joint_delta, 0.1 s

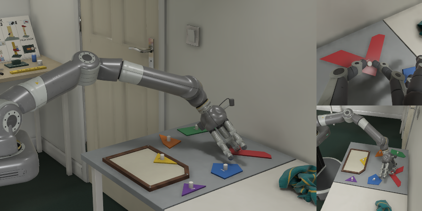R joints -35 76 -63 63 41 42 88, 911 2 30, 54 -33 -77, -40 -91 11, 13, tips 0 -19 176, 30 124 157, 0 18 178, -30 122 159. Torso joints 652. Camera -61 -1603 812, 36 88 -32, 93 -38 0

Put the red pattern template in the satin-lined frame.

R501502500499499501500487t500505498i500499501m500493497r500502498
